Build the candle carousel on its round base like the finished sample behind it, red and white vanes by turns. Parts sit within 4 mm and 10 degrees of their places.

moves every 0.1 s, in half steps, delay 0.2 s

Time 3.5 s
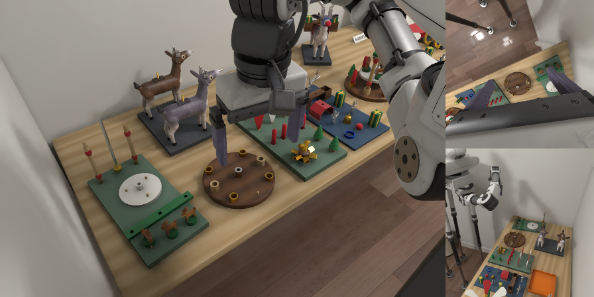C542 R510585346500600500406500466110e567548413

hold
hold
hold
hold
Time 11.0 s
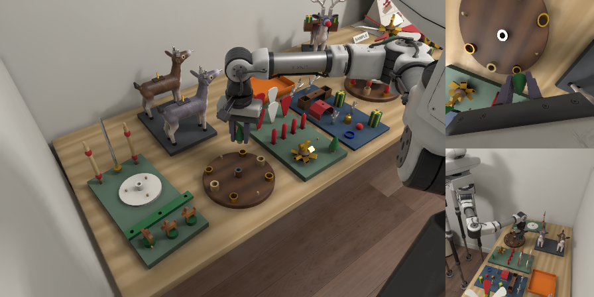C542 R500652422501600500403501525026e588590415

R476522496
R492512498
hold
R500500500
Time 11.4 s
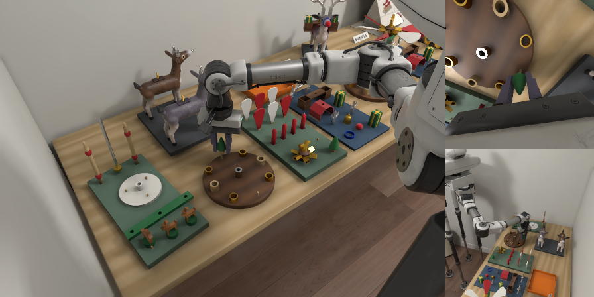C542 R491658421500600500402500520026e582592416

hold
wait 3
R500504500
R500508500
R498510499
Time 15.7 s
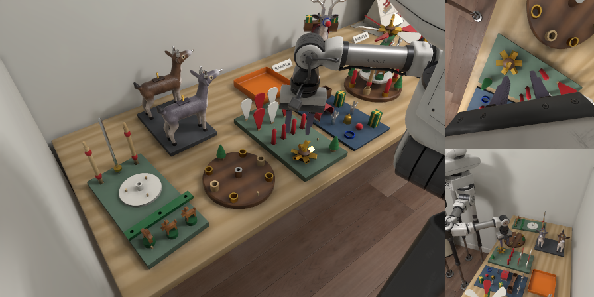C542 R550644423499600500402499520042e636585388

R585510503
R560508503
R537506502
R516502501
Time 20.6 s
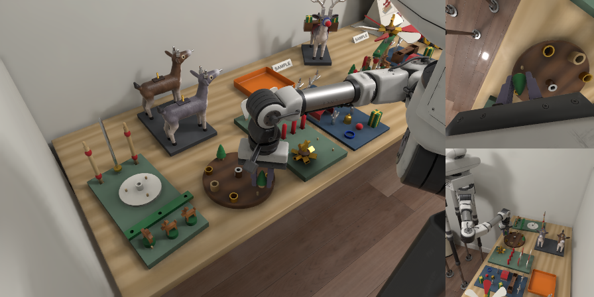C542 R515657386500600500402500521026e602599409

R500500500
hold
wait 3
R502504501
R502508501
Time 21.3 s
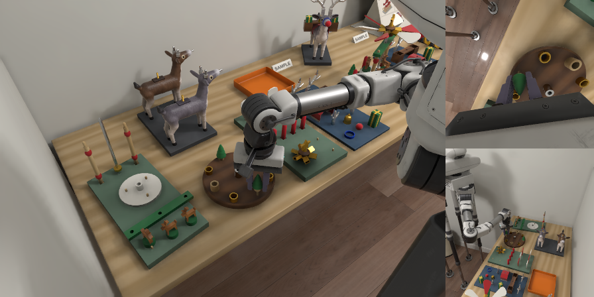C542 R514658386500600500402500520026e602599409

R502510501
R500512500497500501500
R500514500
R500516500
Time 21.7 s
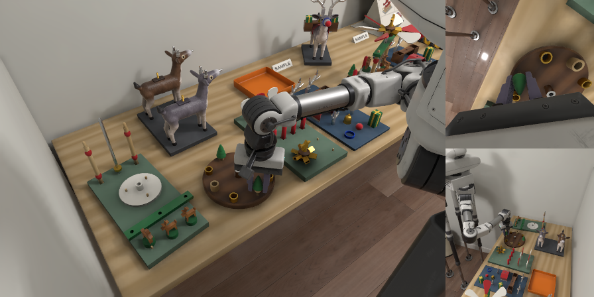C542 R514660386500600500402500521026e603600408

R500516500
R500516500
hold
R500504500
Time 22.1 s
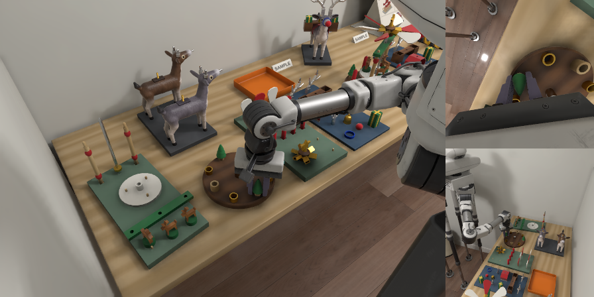C542 R514663386499600499402500520026e603601408

hold
hold
R500504500500500500516
hold
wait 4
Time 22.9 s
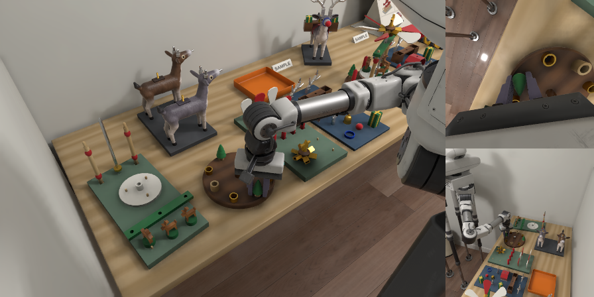C542 R514664386499600499402499521037e603601408

hold
hold
R500486500
R500470500
R500446500e498482506
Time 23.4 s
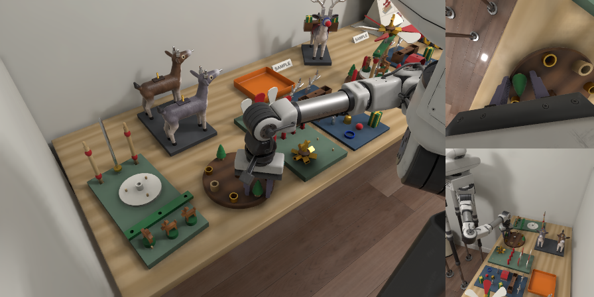C542 R514663386499600499402499521042e603601408

R502428501e496474507
R504428512e502468507
R510438527500500500486e512468502
R519456557e528472492
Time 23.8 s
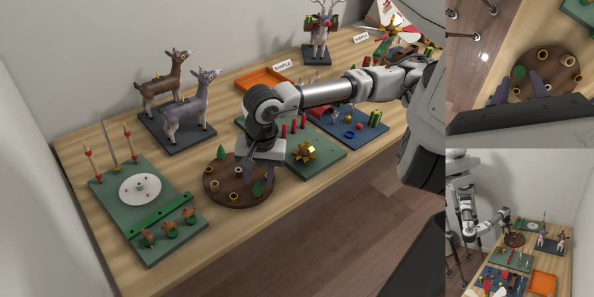C542 R515649387499600500402499521042e603595409

R529472585e539474485
R534488602501500498500e539484483
R535500604
R535506604
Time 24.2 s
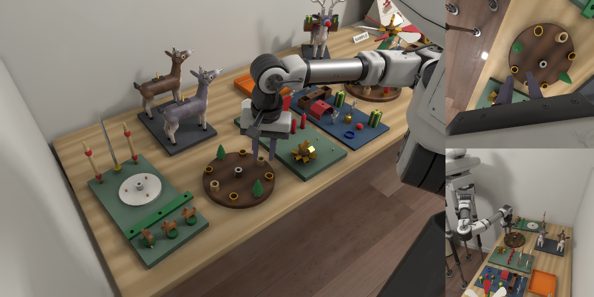C542 R520642403500600500402500520028e611590407

R535510604
R533512597
R529514585
R520510561
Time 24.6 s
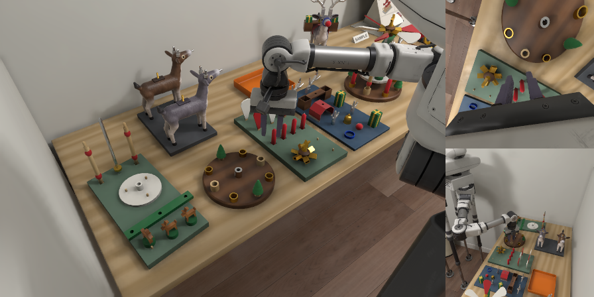C542 R527644426500600499402500520028e615589404

R513506538
R505504518
hold
hold
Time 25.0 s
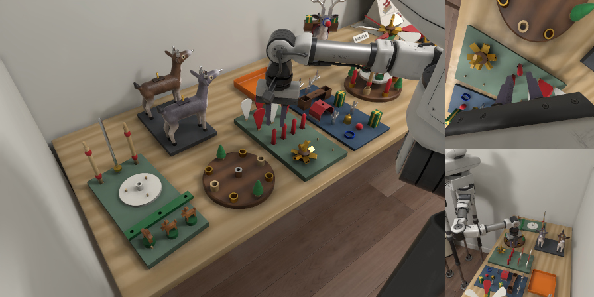C542 R530646435500600500402500521028e616588404

hold
hold
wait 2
R502510501
R502524501502500501500e501516496
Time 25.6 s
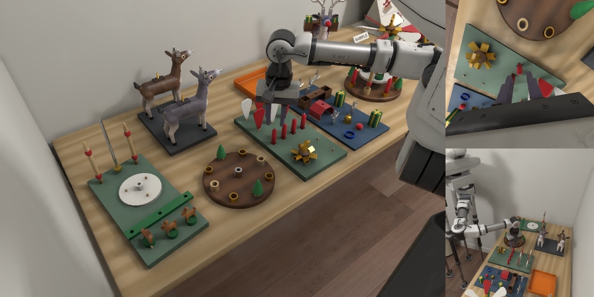C542 R530646435500600500402500520028e615588404

R500540500e499526496
R500550500e497530495
R500542500
R500528500
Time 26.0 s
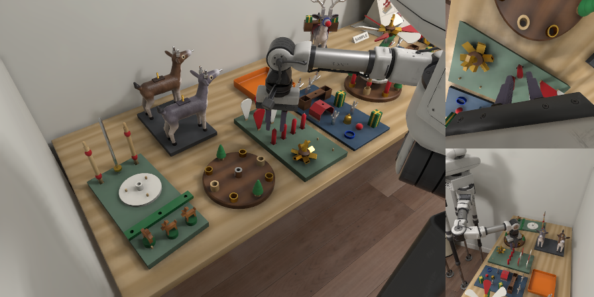C542 R530654435500600501402500520028e616593403

R500514500
hold
hold
R500500500500500500472
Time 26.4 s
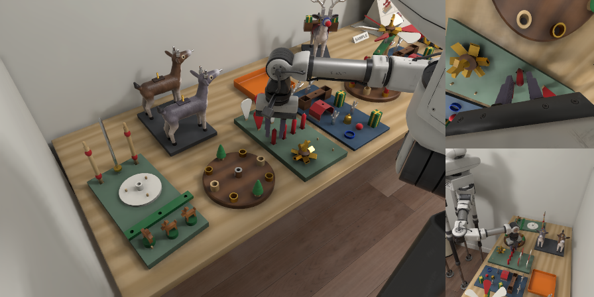C542 R530658435500600501402500520028e615595403

hold
hold
hold
hold
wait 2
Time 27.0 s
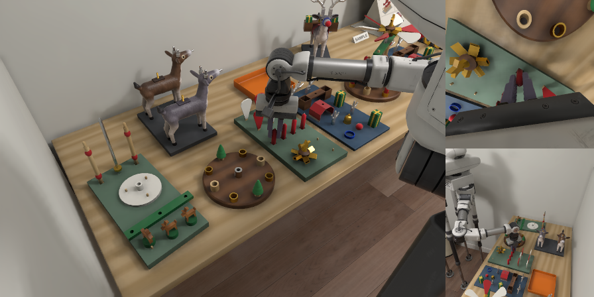C542 R530658435500600501402500520013e615595403

hold
R500486500
R498472499
R494460492
R487454477
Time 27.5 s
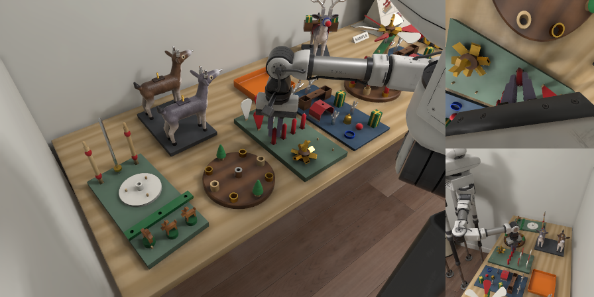C542 R530655435500600501402500520012e615593403

R470460450
R455470426
R446484413e465504518
R443492410e458512520
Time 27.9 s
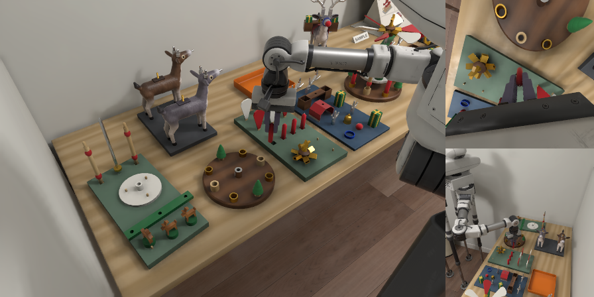C542 R524646425500600501402500520012e613590405

R443498410e451512522
R444502408e444512522
R444506408e438514522
R443508410e432514522
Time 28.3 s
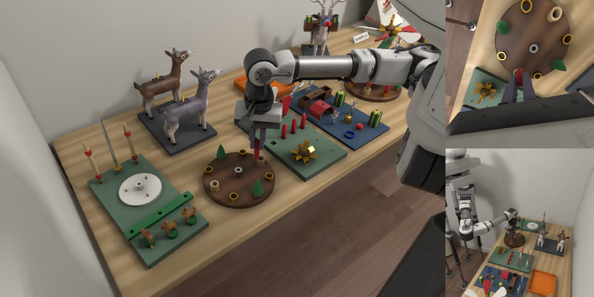C542 R512645405500600501402500520012e603592410

R448510415e429516519
R455508426e432516514
R467506447
R479504468
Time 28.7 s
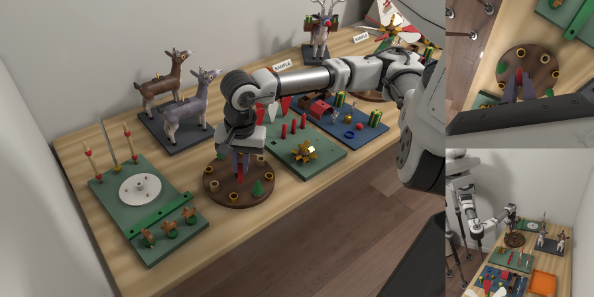C542 R501647387500600501402500520012e587595414

R490502484
hold
hold
hold
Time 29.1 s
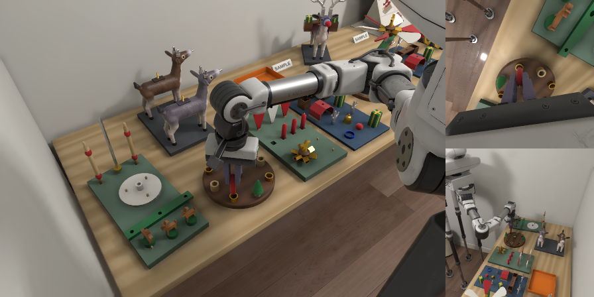C542 R499648382500600501402500520012e583596415

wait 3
R500504500
R502508501501500498500
R502510501
R500512500503500499500
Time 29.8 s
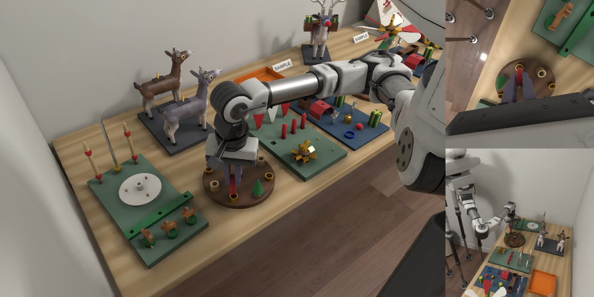C542 R499648382500600501402500520012e583596415

R500512500
R500512500
R502514501
R502514501
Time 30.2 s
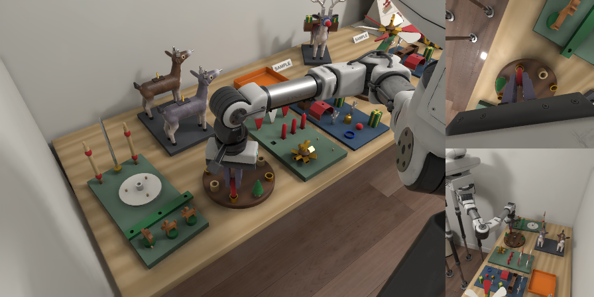C542 R499651382501600502402500520012e583597415

R500514500
R499512502
R499508502
hold
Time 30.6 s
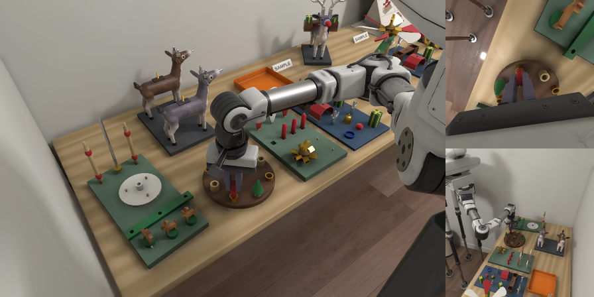C542 R499654382501600502402500520012e583598414

hold
R500502500500500500516
hold
hold
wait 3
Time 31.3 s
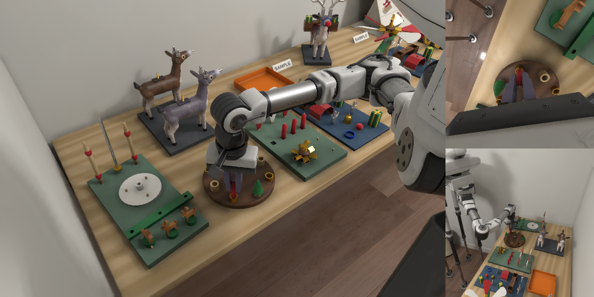C542 R499654382501600502402500520019e583598414

hold
hold
R500486500
R500470500
R502452501
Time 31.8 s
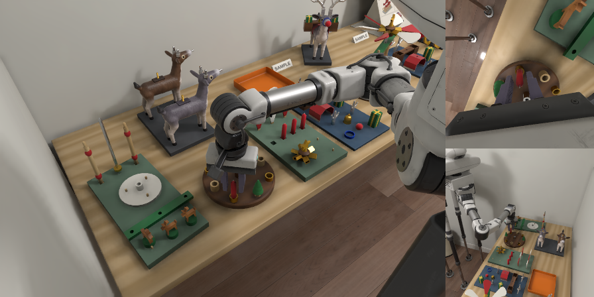C542 R499654382501600502402500520028e583597414

R504440506e503478505
R520446528
R538462552
R552478574
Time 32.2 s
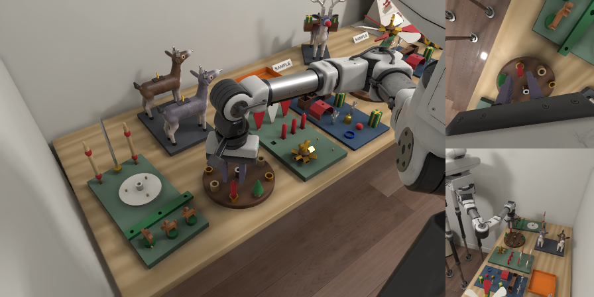C542 R500643384501600502402500520028e585593415

R560490587
R564500593e585498471
R565508591498500499500
R565512591
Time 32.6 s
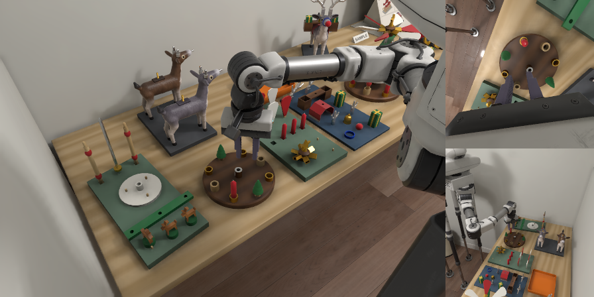C542 R511639400501600502402500520028e603590411

R565514591500500500500
R563516590
R563516590e537504476
R559516584
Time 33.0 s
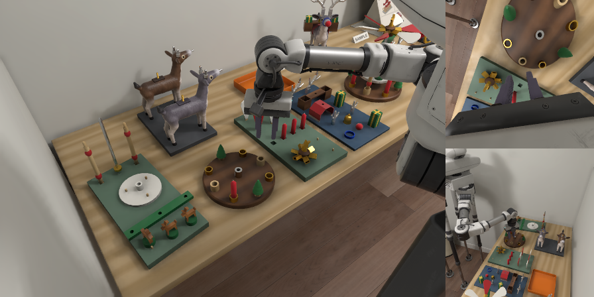C542 R525642420500600500402500520028e615589404

R552516574
R539512555500500500500
R525508533
R510504516
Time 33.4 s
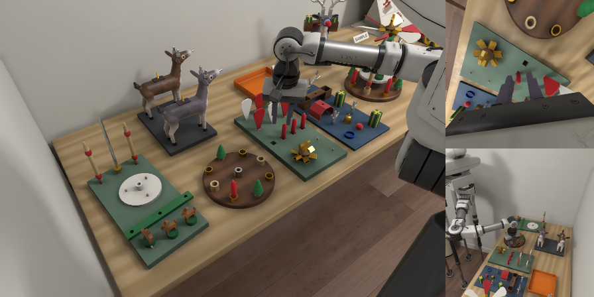C542 R537645438500600500402500520028e620590401

hold
hold
R501500498
hold
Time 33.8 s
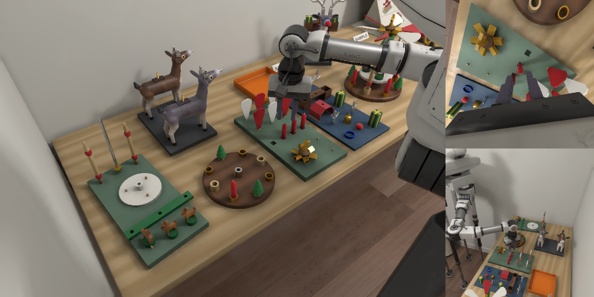C542 R539646441500600500402500520028e620590401

hold
hold
R498512499
R497526501
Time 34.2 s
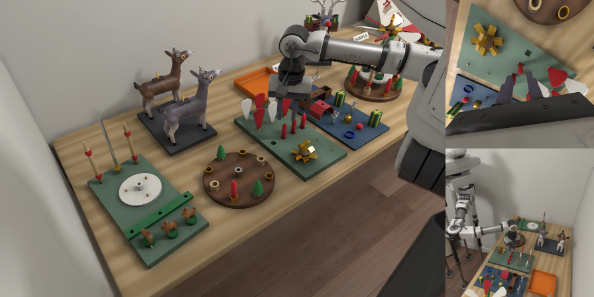C542 R539646441500600500402500520028e620590401

R497540501
R499546502
R502542501
R500528500
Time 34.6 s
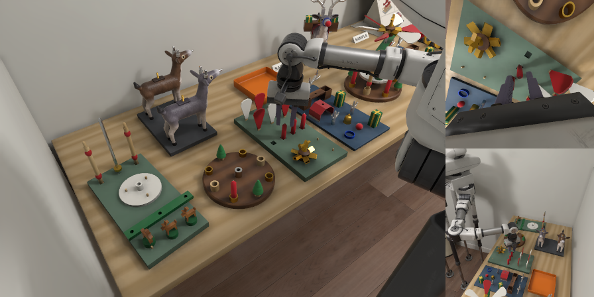C542 R539654441500600500402500520028e620593401

R500514500
R500504500
hold
R500500500500500500472
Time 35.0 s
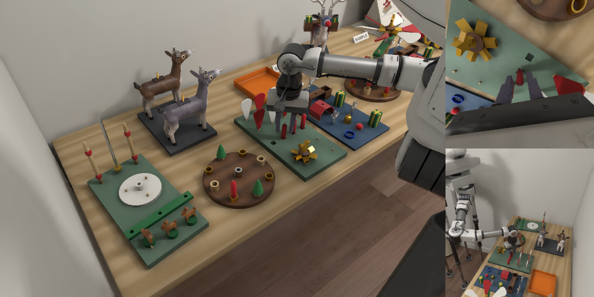C542 R539658441500600500402500520028e620595400

hold
hold
hold
hold
hold
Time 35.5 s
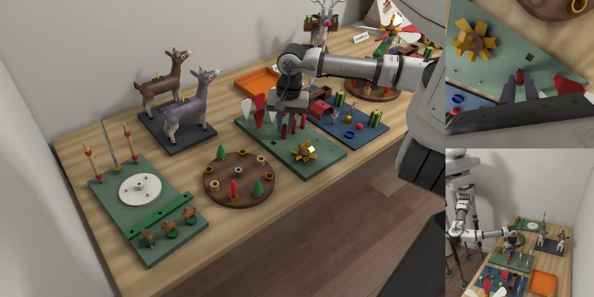C542 R539658441500600500402500520013e620595400

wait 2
R500488500e503502499
R498474499
R492464498
R481458494
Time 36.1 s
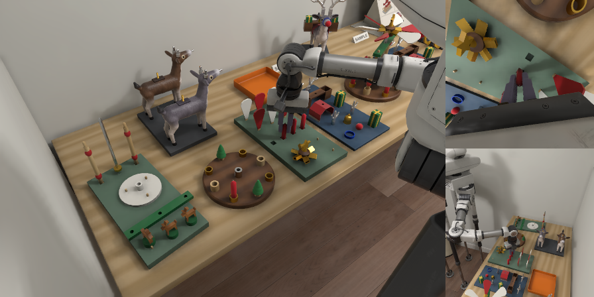C542 R539656441500600500402500520012e620595400

R458456482
R435460468
R419468459
R413478450e441500531
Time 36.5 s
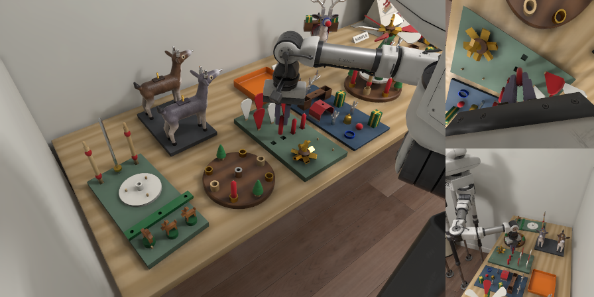C542 R532647438500600500402500520012e615590405

R412486448e436508529
R410490447
R411496445
R412500446
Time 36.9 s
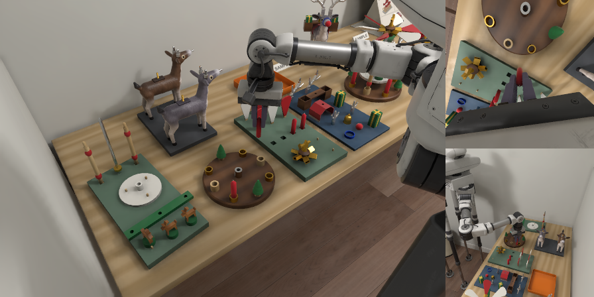C542 R513642427501600500402500520012e600590411

R412504446
R414508447
R422516449e425516509
R436522458
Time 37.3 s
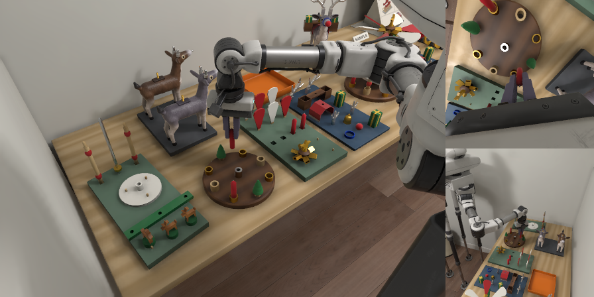C542 R494643415501600500402501520012e582590416

R459522472
R479518487
R491512495
hold
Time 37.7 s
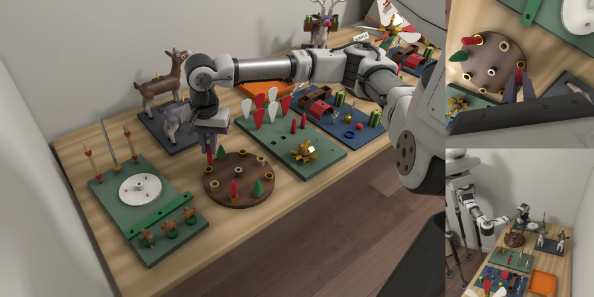C542 R483647407501600500402501520012e572593416

hold
hold
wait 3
R502504501
R502508501
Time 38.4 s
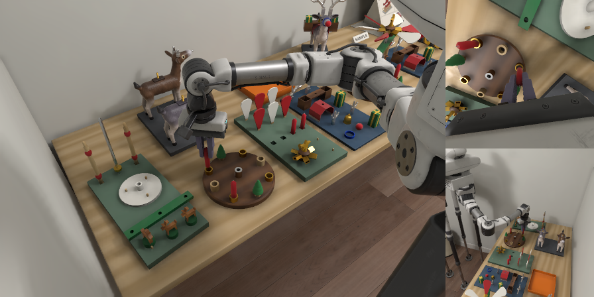C542 R482648407500600500402500520012e572593416

R502510501503500499500
R502510501
R502510501
R500512500
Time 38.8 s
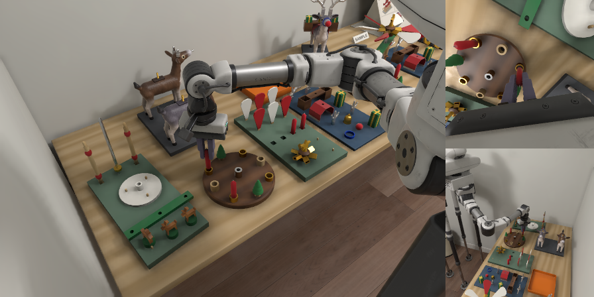C542 R482650407501600501402501520012e572594416

R500514500
R500514500
R500516500
R500514500
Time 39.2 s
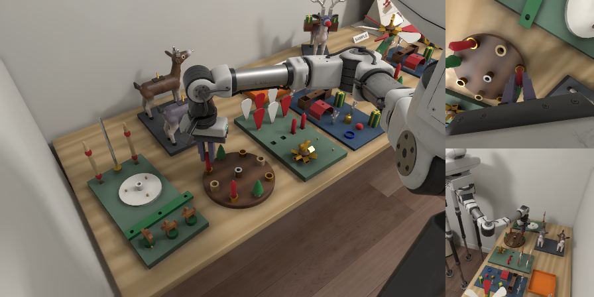C542 R482653407501600501402501520012e572595416

hold
hold
hold
R500502500500500500516
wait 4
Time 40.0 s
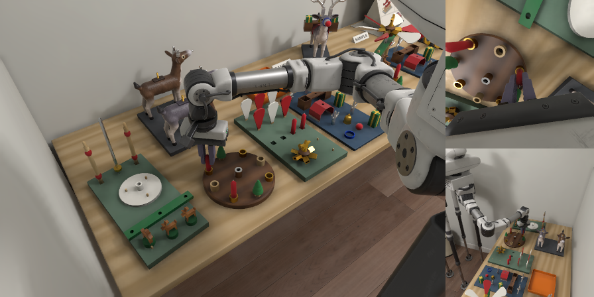C542 R482654407501600501402501520012e572596416

hold
hold
hold
hold
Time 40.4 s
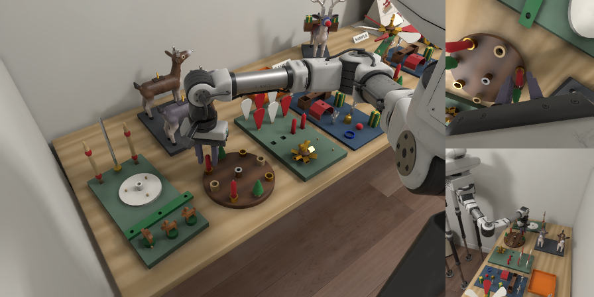C542 R482655407501600501402501520028e572596416

hold
hold
R500488500
R500474500
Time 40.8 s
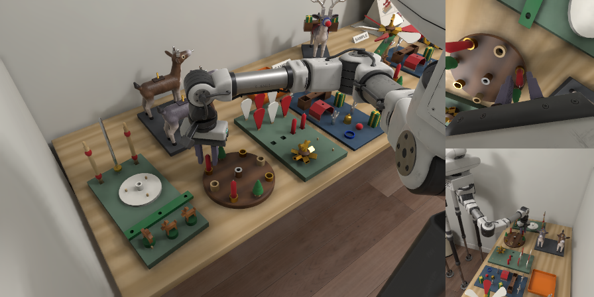C542 R482655407501600501402501520028e572596416

R500454500
R506442502
R523446514e520480502
R542458526
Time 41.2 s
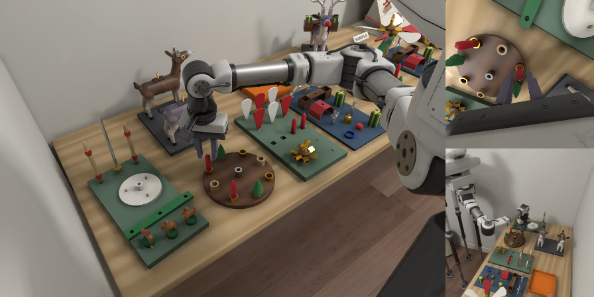C542 R483646407501600501402501520028e572591417

R565474538
R582486550
R590496553
R591504555e588506476
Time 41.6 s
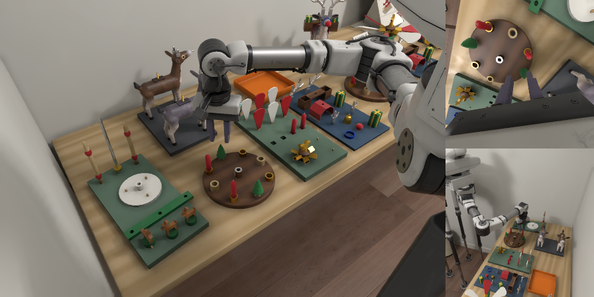C542 R496639415501600501402500520028e586588416

R591508555
R590510553
R590512553500500500500
R589512555
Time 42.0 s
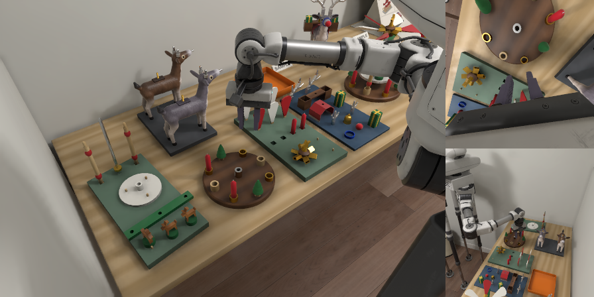C542 R516640427501600501402500520028e604589410

R592514553e562508464
R590516553500500500500
R581516548
R572514543
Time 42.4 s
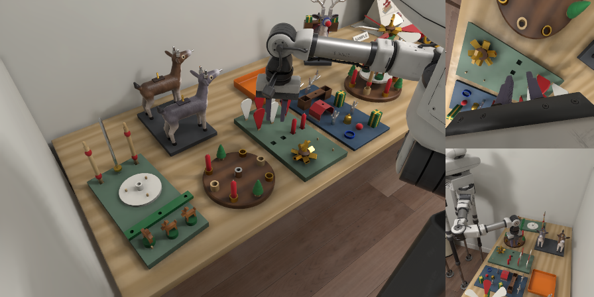C542 R535643439500600501402500520028e618590402

R551510531
R532506519
R514502509
R506500502500502500500
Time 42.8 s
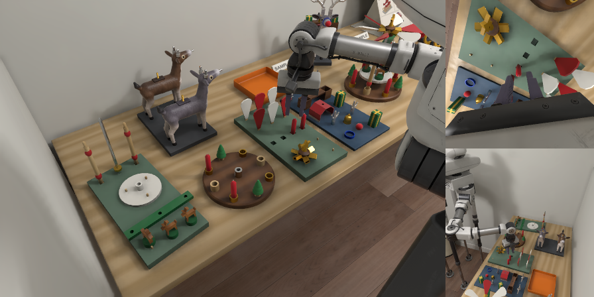C542 R547646446500600501402500520028e624590398

R500500500
hold
hold
hold
hold
